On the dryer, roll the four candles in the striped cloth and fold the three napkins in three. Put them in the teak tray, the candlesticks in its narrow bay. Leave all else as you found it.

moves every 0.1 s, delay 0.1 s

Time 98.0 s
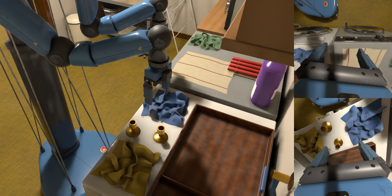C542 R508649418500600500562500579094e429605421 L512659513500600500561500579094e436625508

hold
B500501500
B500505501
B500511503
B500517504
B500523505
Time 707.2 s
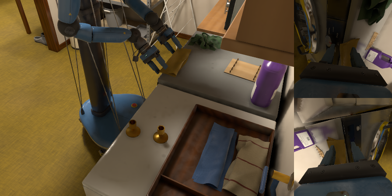C542 R520691515565568466440573531050e410626511 L545691566565568466560427469050e459622643

L500500500
hold
hold
R501500499 L503500499
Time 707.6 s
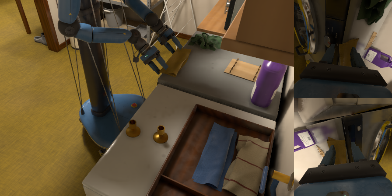C542 R521691515566567466441574531050e410626512 L545691566566567466559426469050e459622643

R504500498 L506500497
R506499497499500499500 L508500496
R506499497 L509499495499500499500
R504499497 L507498496
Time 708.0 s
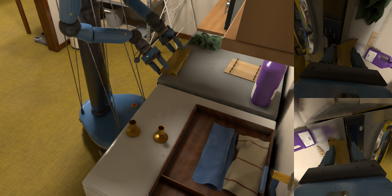C542 R523691514566566465441575530050e411626512 L548691564566567466559426469050e460623641

R502498498500500499500 L504498498500500499500
R500495500 L502496499500500499500
R499493501499500499500 L500493500499500498500
R499494501 L499493501
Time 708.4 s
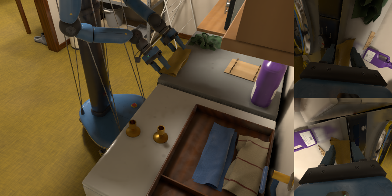C542 R524689514567565465442576530050e411626513 L550689563567565465558424470050e460623639

R500495500 L499495500
R500497500500500499500
hold
hold
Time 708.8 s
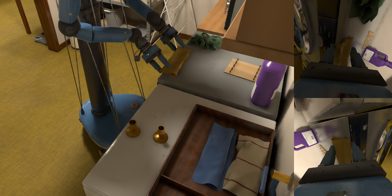C542 R523688514568564465443577530050e411626512 L549688563568564465557423470050e460623640

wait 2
R500500500500500500493 L499500501500500500493
R499500500
R498501501 L498500501
R497501501 L498500501
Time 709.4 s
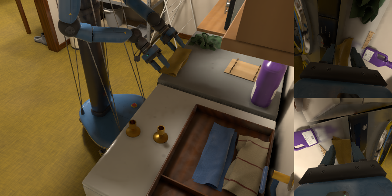C542 R523688514568564465443577530050e410626512 L549688564568564465557424470050e459623640

R497501501 L497501501500500500493
R498500502500500500493 L498501501
L498501501500500500493
R499500500500500500493
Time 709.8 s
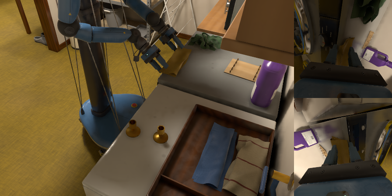C542 R522688514568564465443577530036e410626511 L548688564568564465557423470036e459622641

L499500500500500500493
R500500500500500500493
R500500500 L500500500500500500493
R500500500500500500493
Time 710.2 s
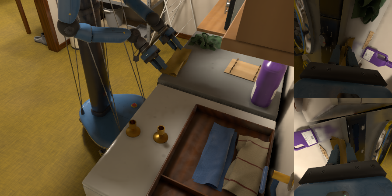C542 R522688514568564465443577530022e410626511 L548688564568564465557423470023e459622642

L500499500500500500494
R500500500500500500494
L500500500500500500497
R500500500500500500497
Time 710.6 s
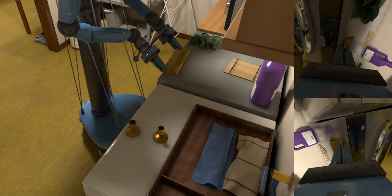C542 R522688514568564465443577530009e410626511 L548688564568564465557423470010e459622642

L500500500500500500497
R500500500500500500497
hold
hold
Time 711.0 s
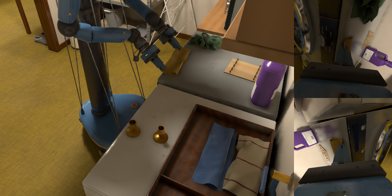C542 R522688514568564464443577530002e410626511 L548688564568564465557423471003e459622642

R500496500500500501504 L501497500
R502491499 L502492500500500501504
R504485498 L504486499
R506481497 L505481498
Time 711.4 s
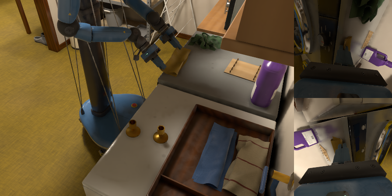C542 R522686514568565464443576529002e410626511 L548686564568564465557423471003e459622641

R507479496 L507479496
R508478495 L508478495
R510478495 L510478494
R511479494 L511479494
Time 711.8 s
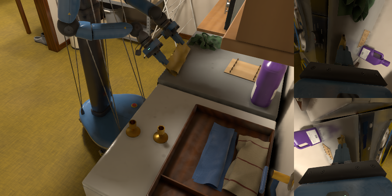C542 R525677513568565465443576530002e410626513 L551678562568565465557424471003e458622640

R512480493 L512480493
R512480492 L512481492
R512482491 L512482491
R512484491 L512484491
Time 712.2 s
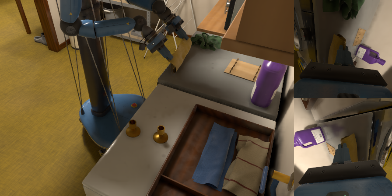C542 R530669510568565465443576530002e412627515 L556669559568564465557424471003e460624637

R512485490 L512485490501500500500
R512486489 L512485489
R512486487 L512485488
R512486487501500501500 L513486487500500501500
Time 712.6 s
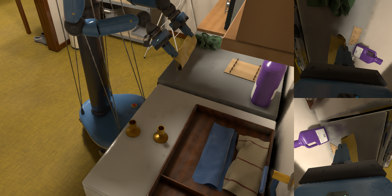C542 R536662505568565465443576530002e416628517 L561662555568565465557424470003e465626632

R513486486 L513487485
R513487485 L513487484
R513488484 L513488484
R513489483500500501500 L513489483501500501500
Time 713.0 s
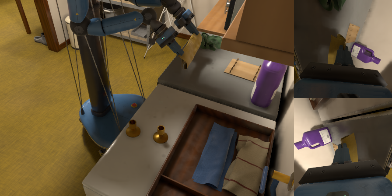C542 R541656499567566465442576530002e423628519 L567656548567565465558424470003e472628625

R513489481 L513490482
R513491481 L514490481
R513493483 L513492482
R511494485500500501500 L510494485500500501500
